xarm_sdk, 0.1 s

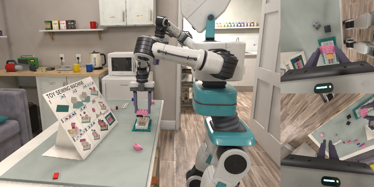R 354 -313 1141, 14 -14 -98, 68 73 0, 13. L 407 -35 904, 0 1 -100, -100 2 0, 63. Base. Camera 244 1165 1303, 14 -96 -24, -99 -14 -2
right.set_servo_cartesian([353.6, -312.9, 1141.1, -179.8, 11.6, 137.0])
right.set_gripper_position(84)
left.set_servo_cartesian([406.8, -34.8, 903.8, 179.8, 0.3, -91.1])
left.set_gripper_position(416)
base.move(0.0, 0.0, 0.0)

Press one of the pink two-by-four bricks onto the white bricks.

right.set_servo_cartesian([353.7, -312.8, 1141.0, -179.8, 11.5, 137.0])
left.set_servo_cartesian([403.5, -42.0, 890.3, 179.8, -0.2, -88.2])
left.set_gripper_position(349)
